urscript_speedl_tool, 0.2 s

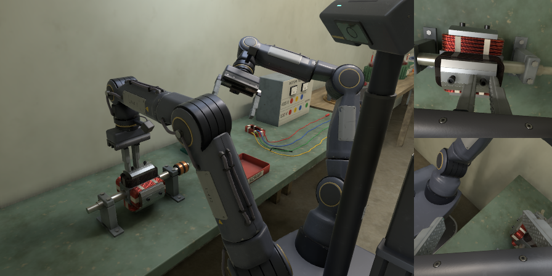R 77 269 820, -26 60 -76, -93 -37 2, 110. L -217 429 759, 0 100 0, -70 0 -71, 17. Base. Camera 599, 0 41 91, 100 -1 0

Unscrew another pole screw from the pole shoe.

speedl(in_tool([0.000, 0.000, 0.000, 0.00, 0.00, 0.00]), a=5) # right
rq_move(0) # right
speedl(in_tool([0.000, 0.003, 0.000, 0.01, 0.00, 2.13]), a=5) # left
rq_move(216) # left
set_base([0.000, 0.000, 0.00])
